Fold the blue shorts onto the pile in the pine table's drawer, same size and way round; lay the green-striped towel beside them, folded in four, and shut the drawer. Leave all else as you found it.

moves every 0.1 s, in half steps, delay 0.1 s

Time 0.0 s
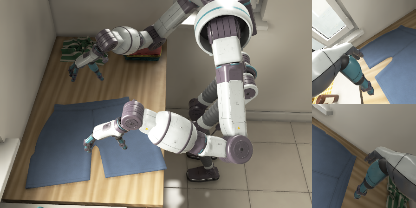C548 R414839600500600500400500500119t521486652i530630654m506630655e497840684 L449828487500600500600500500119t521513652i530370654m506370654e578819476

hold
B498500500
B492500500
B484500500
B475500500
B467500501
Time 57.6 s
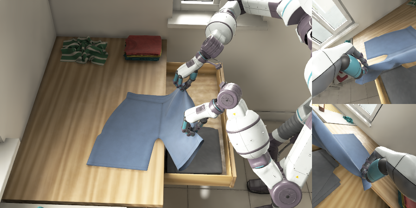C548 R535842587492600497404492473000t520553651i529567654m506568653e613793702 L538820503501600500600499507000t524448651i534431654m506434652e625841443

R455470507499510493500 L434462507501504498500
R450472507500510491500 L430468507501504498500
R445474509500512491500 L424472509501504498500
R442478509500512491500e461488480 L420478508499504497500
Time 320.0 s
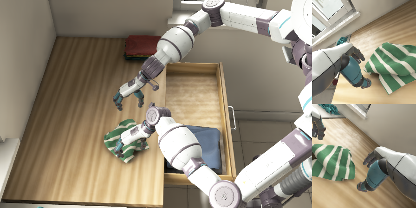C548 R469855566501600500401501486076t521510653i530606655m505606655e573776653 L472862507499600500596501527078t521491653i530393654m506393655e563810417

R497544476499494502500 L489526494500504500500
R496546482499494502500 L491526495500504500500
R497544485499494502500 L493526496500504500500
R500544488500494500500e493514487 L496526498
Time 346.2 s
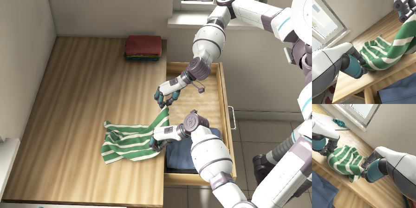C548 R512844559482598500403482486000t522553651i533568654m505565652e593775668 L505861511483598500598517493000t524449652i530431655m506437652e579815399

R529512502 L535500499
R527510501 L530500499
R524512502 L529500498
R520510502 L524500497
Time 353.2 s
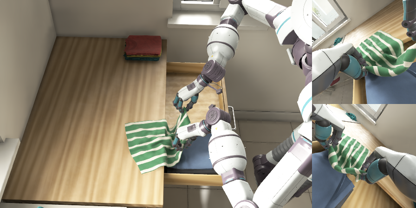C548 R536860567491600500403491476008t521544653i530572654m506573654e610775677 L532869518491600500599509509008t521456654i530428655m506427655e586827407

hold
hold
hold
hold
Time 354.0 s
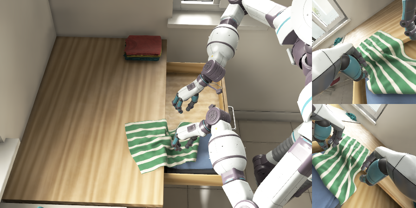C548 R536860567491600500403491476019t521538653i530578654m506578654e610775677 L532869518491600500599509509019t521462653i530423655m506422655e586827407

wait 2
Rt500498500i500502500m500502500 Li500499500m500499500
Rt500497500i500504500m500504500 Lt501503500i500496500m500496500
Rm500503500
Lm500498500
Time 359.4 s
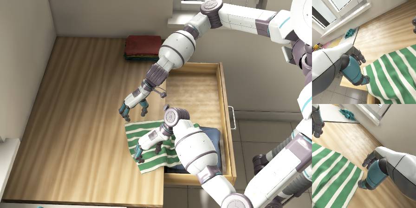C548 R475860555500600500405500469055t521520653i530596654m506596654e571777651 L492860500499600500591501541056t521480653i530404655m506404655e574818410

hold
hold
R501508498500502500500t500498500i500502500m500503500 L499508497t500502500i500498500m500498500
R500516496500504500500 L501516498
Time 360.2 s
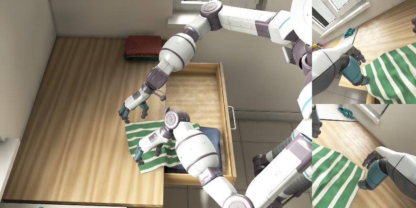C548 R475864554500600500404500472059t521518653i530598654m506598655e571780649 L492864499499600500592501540059t521482653i530402655m506402655e575819409

R502534496500508500500 L502532496500504500500
R502534496500508500500 L501534498e507504495
R502532496500508500500 L501532498500502500500
R501530498500506500500e498512492 L501528498500502500500
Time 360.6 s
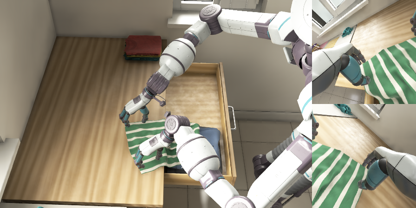C548 R476870554500600500402500478059t521518653i530598654m506598655e571784647 L493870498499600499593501537059t521482653i530402655m506402655e578821408

R500526500500506500500 L503524499
R498518499 L500518500500502500500
R500512500500504500500 L499510502
Lt501500500
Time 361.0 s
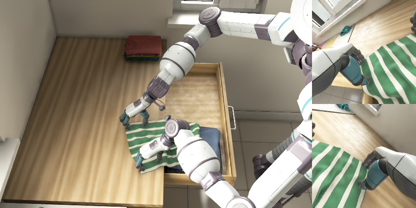C548 R476875553500600500402500482059t521518653i530598654m506598654e570787645 L493875498499600499593501536060t521482653i530402655m506402655e579822408

R502506501500500500500i499501500 L500506500i499500500
Rt501499500
hold
R500506500t500502500i500497500m500497500 Lt501499500m500501500
R497506501t501509500i500494500 L498506499t501490499i500506499m500504499
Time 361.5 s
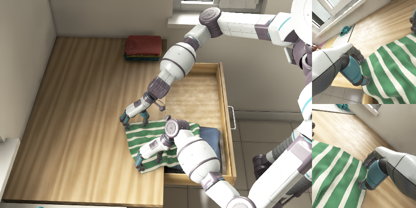C548 R476875553500600500402500482060t521518653i529598654m506598654e571787645 L493875498499600499593501536060t521482653i529402655m506402655e579822408

R496506500t502521498i500487499m500494499 L496506498t502480497i500513498m500507498
Rt503532493i500480496m500490498 L494506499t503469493i500520496m500511497
R496506500t502530492i500480496m500488498 L494506499t503471493i500519497m500511498
R496504500t501516496m500490499 L494504499t501484496m500509499
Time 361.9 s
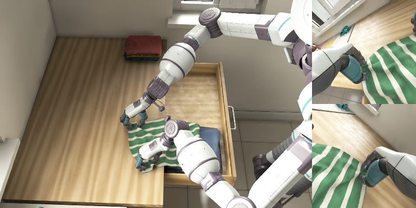C548 R475876553500600500402500482020t523544649i529580652m506589653e570787645 L492875498499600499593501536022t523457649i529419652m506412652e579822408

R497502501501500503500t499500501i500498500 L496502498499500502500t500497501i500505500m500506501
R497502501t499492504i500503502m500497501 L496500498t499506503i500499501
R498502499t499491503i500504502m500499501 Lt499507503
R496502498t499489503i500506502m500502501 L496502498t499511503i500493502m500498501
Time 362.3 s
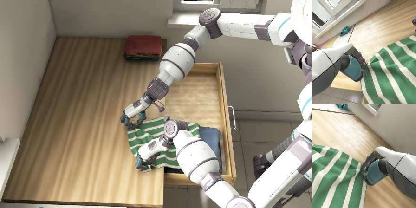C548 R474876553499600500402499482010t523548649i529575652m506581652e570788645 L491875498499600499593502536009t523451649i529426652m506420652e578822408

R496502500t499487503i500508502m500503501 L496502498t499514504i500491503m500496502
R496504500t499488503i500508502m500504502 L495502497t499513503i500491503
R496504500i500504502m500500502 Lt499509503i501495502m500499502
R496506500t499493502m500499501 L496506500500500500500t499507502i501497501
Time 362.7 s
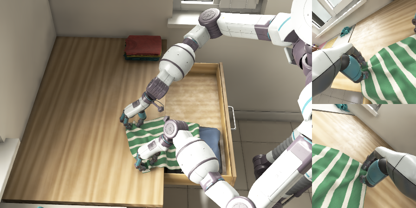C548 R474875553499600500402499482027t522537652i529583654m506584654e570788644 L491875497498600499593502536027t522464652i529418654m506416654e578822408

R496506500t500499501i500498500m500498500 L496508500t499501501i500501500m500503500
R496508500t500504500i500497499m500498499 L496508498t500494499i500505499m500502499
R496508500t501516496i500490497m500495498 L496508498499500502500t501484496i500510497m500505498
R496508500499500502500t503527492i500483495m500491497 L495508497t502475492i500515495m500507497
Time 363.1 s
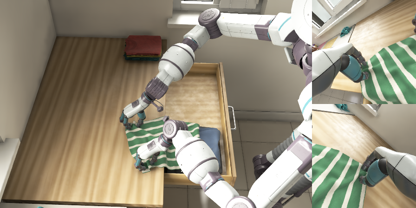C548 R473875553499600500402499483025t521536653i529581654m506582654e569787644 L490875497499600499593502536024t522464653i530420654m506419654e578822408

R494506499t503528490i500482494m500491497 L492506498t503473490i499516495m500509497
R494502499t502519493m501493498 Lt502481493i499512496m500507498
Ri500488496m501495499 L496500498t502484494i500511497
R498502499t502517493i500487496m500496499 L496502498t502483493i500513496m500504499
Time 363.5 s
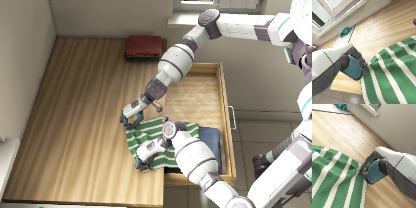C548 R472876553498600499402498483000t523553649i530572652m506572651e569788644 L489875497498600499593503536000t522447649i529429652m506428651e578822408

R496502498t502518492i499485495m500495499 L495502497t502482492i500515495m500504499
R494502499t502519492i499484495m500495499 Lt502481492m500504500
Rm500495499 L496504498i499516495
R496504500t502521492i500483494m500495499 L496504500t502480491i499516494m501503499
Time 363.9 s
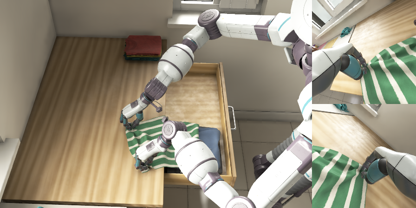C548 R471876552498600499402498483000t523552650i529571653m506569651e569788643 L489875497497600499593503536000t523447649i530429653m506432651e578822408

R496504500t502522491 L495504497499500502500t502479491i499517494m501504499
R496504500501500503500i499482493m500495498 L495504497
R496504500t502522490i499481493m500494498 Lt502478491
R497504501500500500500t502523490 Lt502477490i500518493
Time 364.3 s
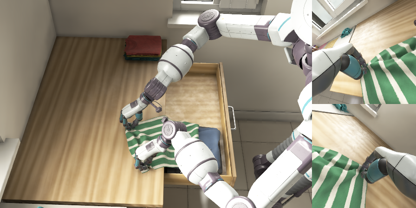C548 R471876552497600499402497482000t523553650i530571653m506568652e569788643 L488875496496600499593504536000t523447650i529430653m507433652e578822408

Lm500504498
Ri499481492m501495498 Li500519493m500505498
Rt502524489i499480492m501495498 Lt502477490
hold
Lt502476489i498519492
Rt501525489
Rm500495498 Li498520492
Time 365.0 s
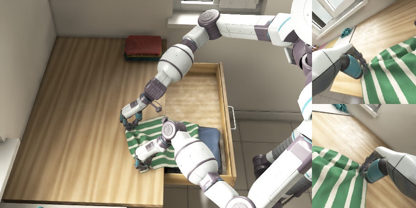C548 R470876552497600499402497482000t524552651i531570654m506566652e569788643 L488875496496600499593504536000t523447651i531430654m506435651e578822408

hold
L498504499
R499500502i498479492 L498500499t503475489m500504499
R499492502m501494498 L498492499
R498482499i498479491m501494497e496486503 L498484499e493488496
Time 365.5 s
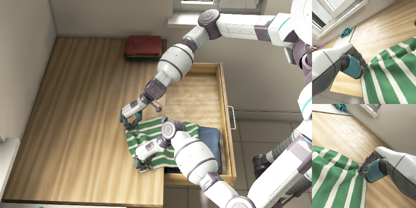C548 R471875552497600499402497482000t524552651i531570654m506566652e569788643 L488875496496600499593504536000t522447651i529430654m506435652e578822408

R498474499t502526488e495482504 L497476501i500521491
R500470500i498479491e497482505 L497472501m501505498
R502472501e499486506 L497472501
R500470500e499484506 L496468500t503474488
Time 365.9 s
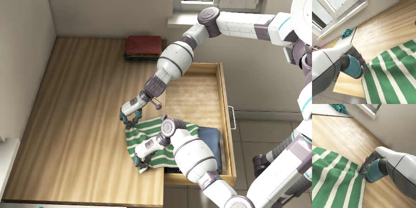C548 R470871552497600499402497482000t524552651i531570655m506565652e569786644 L487870496496600499593504536000t522447651i528429654m506435652e576820408

R500470500 L496470500
R501470498 L497472501
R498468499 L497470501
R498472499 L497472501
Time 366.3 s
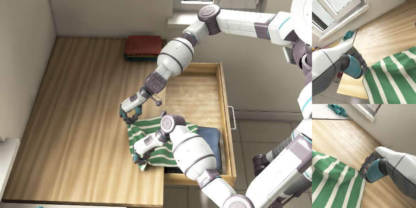C548 R470864552497600499402497482000t524552651i532570655m506565652e568783645 L486864497496600499593504536000t522447651i528429654m506435652e575818408

R500474500 L497476501
R500478500 L497480501
R500482500 L497484501
L498490499
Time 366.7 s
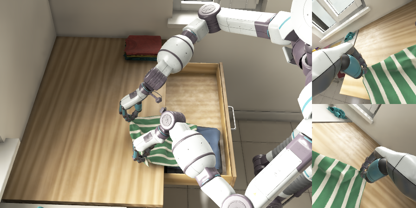C548 R470859552497600499402497483000t524552651i532570655m506565652e568780646 L486859497496600499593504536000t522447651i528429654m506435652e574816408

L500496500
R500500500 L500500500
hold
hold
hold
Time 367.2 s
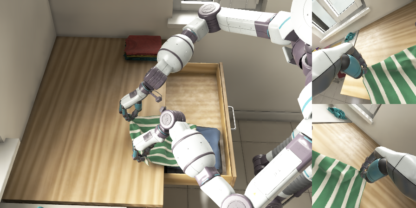C548 R470858552498600499402497482000t524552651i532570655m506565652e568780646 L486858497497600499593504536000t522447651i528429654m506435652e573816408

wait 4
R502486501501502503500 L500486500502502501500
R504470502502502505500 L500470500503504504500e495486488
R506454501502502505500e504480514 L500456500503504504500e492480486
R508452502500502504500e504476514 L500452500500504504500
R507448504500502504500 L497446501500504504500
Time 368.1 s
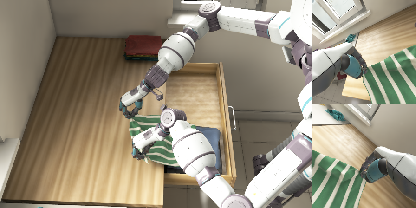C548 R471853552495600500402495483000t524552651i532570655m506565652e569778648 L486853497495600500594505534000t522447651i528429654m506435652e572814406

R506444506500504504500 L496442503500506504500
R505436503499504506500 L498438504500506504500
R505432503499504506500 L496432503501506507500
R504428505501502507500e504470514 L495426502501506507500e482470490
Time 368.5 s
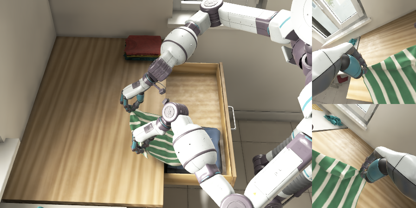C548 R472842553491600500401491486000t524552651i532570655m506565652e570774651 L485842497491600500595508531000t522447651i528429654m506435652e570810404

R504426505501504507500e504466514 L494426503499508506500e480466491
R502422505501504507500e502466513 L491424504498508508500e479466493
R502422505499504506500e505472512 L489422503498508508500e481468497
R498418508499504506500e503470511 L487418502498508508500e479466497
